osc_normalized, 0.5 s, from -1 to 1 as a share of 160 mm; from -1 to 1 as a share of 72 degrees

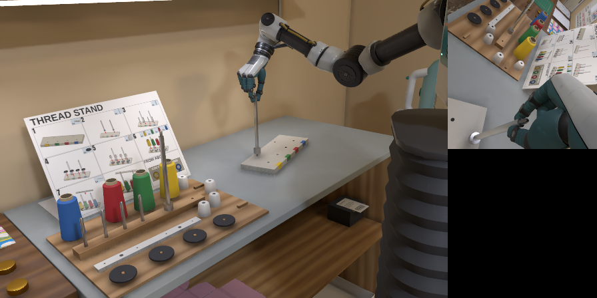R 545 -415 227, 0 0 -100, 48 88 0, 1, tips 18 35 125, 17 56 126, 6 45 62, -10 43 56, -22 42 51. Base. Camera 232 861 523, 30 -89 -34, -95 -30 -5

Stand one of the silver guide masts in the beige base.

[-0.002, -0.002, -0.035, 0.000, 0.000, 0.000, 1.00, -0.010, 0.005, 0.001, 0.000, 0.000, 0.000, 0.000, 0.000, 0.000, 0.000, 0.000, 0.000, 0.000, 0.000, 0.000, 0.000, 0.000, 0.000]
